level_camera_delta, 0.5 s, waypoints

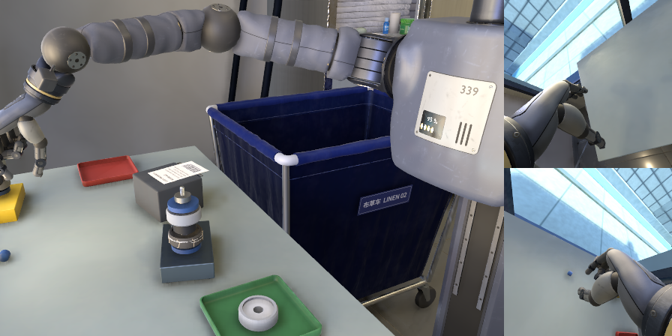R -397 294 688, 1 100 1, -97 1 -24, 18, tips 15 23 124, 15 69 125, 6 43 73, -10 40 66, -21 39 59. L 220 236 212, 0 100 0, 85 0 52, 96, tips 15 12 123, 21 -106 124, 4 -106 125, -13 -107 122, -28 -104 102. Base. Camera 465, 0 39 92, 100 1 0

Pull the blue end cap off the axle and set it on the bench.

R481613501500500501502t500500501i500503501m500500501r500500500l500501500 L500500500 B500500500
